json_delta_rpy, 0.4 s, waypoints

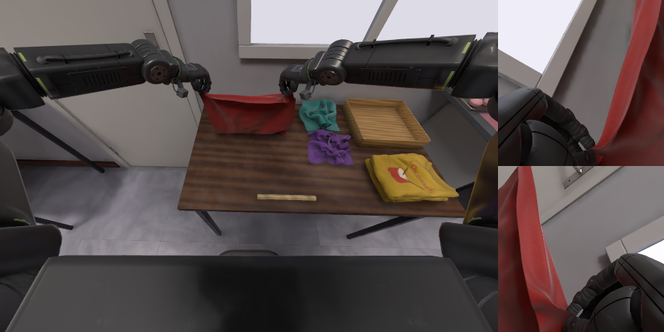R 638 -126 1018, 31 -1 -95, 69 69 22, 0, tips 13 35 103, 18 47 105, 3 45 105, -10 41 102, -23 42 92. L 646 155 1018, 31 0 -95, -70 68 -23, 0, tips 12 -36 103, 18 -48 105, 3 -46 105, -10 -42 102, -23 -44 92. Base. Head 0 58. Camera 124 0 1367, 53 0 -85, 0 -100 0

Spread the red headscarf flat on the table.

{"right": {"position": {"x": -50.0, "y": -0.1, "z": -50.0}, "rotation": {"roll": 0.2, "pitch": 1.6, "yaw": 0.0}, "thumb": {"thumb_x": 1.2, "thumb_y": 11.0, "thumb_z": -4.6}, "index": {"index_x": -0.1, "index_y": -7.2, "index_z": -2.2}, "middle": {"middle_x": 0.3, "middle_y": -2.6, "middle_z": -1.4}, "ring": {"ring_x": 0.0, "ring_y": 0.4, "ring_z": -0.1}, "little": {"little_x": 0.0, "little_y": 0.4, "little_z": 0.0}}, "left": {"position": {"x": -50.0, "y": -0.1, "z": -50.0}, "rotation": {"roll": 0.0, "pitch": 1.6, "yaw": 0.0}, "grip": 0.01, "thumb": {"thumb_x": 1.5, "thumb_y": -8.9, "thumb_z": -3.6}, "index": {"index_x": -0.4, "index_y": 6.1, "index_z": -2.2}, "middle": {"middle_x": 0.3, "middle_y": 2.7, "middle_z": -1.2}, "ring": {"ring_x": 0.0, "ring_y": -0.9, "ring_z": 0.0}, "little": {"little_x": 0.1, "little_y": -0.9, "little_z": 0.0}}, "base": {"forward": 0.1, "left": 0.1, "turn_left": 0.0}, "head": {"pan": 0.1, "tilt": -0.1}}
